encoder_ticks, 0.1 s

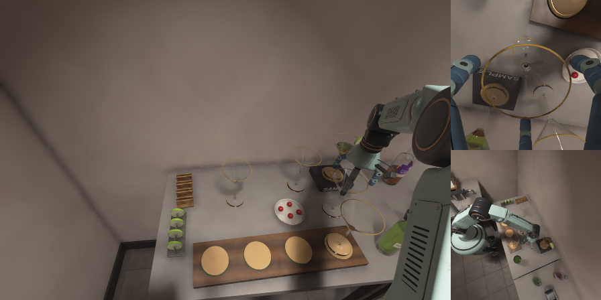R joints 29 35 84 3 57 -106, 494 -274 192, 0 0 -100, 26 97 0, 126, tips 0 -71 147, 61 35 147, -62 35 147. Torso joints 311. Base. Camera 53 203 751, 75 -6 -66, -8 -100 0
2378,2447,3006,2082,2691,845,126,0,-71,147,61,35,147,-62,35,147,311,0,0,2048

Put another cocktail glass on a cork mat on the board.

2376,2451,3012,2083,2681,845,126,0,-71,147,61,35,147,-62,35,147,311,0,0,2048
